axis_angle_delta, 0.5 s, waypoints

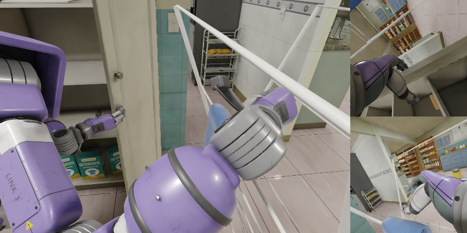R 404 -535 1125, 67 58 -46, 73 -63 27, 44, tips 15 17 124, 21 76 126, 4 77 125, -12 77 121. L 409 14 883, 78 63 -3, -63 77 -8, 78, tips 14 0 125, 21 -93 125, 4 -94 125, -12 -94 122. Camera -21 -641 1342, 68 51 -54, 60 -80 1

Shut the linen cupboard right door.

right position: -8.4 6.9 1.9; rotation: 0.40 -0.83 0.39 10.0; gripper: 4.4; thumb: 0.0 0.0 0.0; index: 0.0 0.0 0.0; middle: 0.0 0.0 0.0; ring: 0.0 0.0 0.0
left position: -1.6 10.8 -0.4; rotation: 0.17 -0.71 0.68 12.1; gripper: 7.8; thumb: 0.0 -0.1 0.0; index: 0.0 0.1 0.0; middle: 0.0 0.1 0.0; ring: 0.0 0.1 0.0
